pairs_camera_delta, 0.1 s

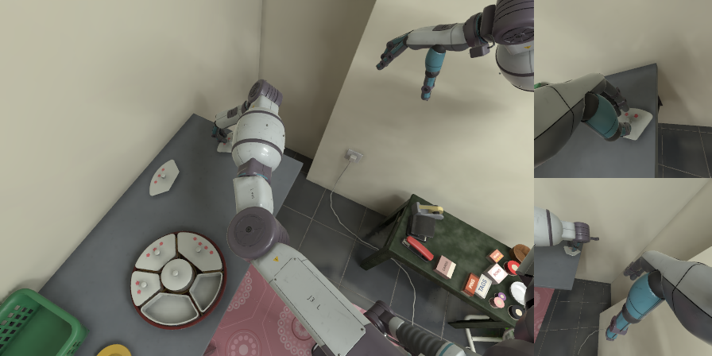R 362 -264 736, -7 48 87, -63 -70 34, 119, tips 21 -14 152, 30 130 154, 6 130 155. L -136 -155 1044, -6 48 87, 100 -3 9, 24, tips 22 -36 153, 34 -80 155, 9 -80 154. Base. Camera 898, 7 -48 -87

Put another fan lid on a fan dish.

R: position x=+0 y=+0 z=+0 thumb thumb_x=+0 thumb_y=+0 thumb_z=+0 | L: position x=-1 y=+7 z=+13 rotation rx=+0.0 ry=+0.0 rz=+0.0 grip=-1 thumb thumb_x=+0 thumb_y=+0 thumb_z=+0 index index_x=+0 index_y=+3 index_z=-1 middle middle_x=+0 middle_y=+2 middle_z=+0 | base forward=+0 left=+0 turn_left=+0.0
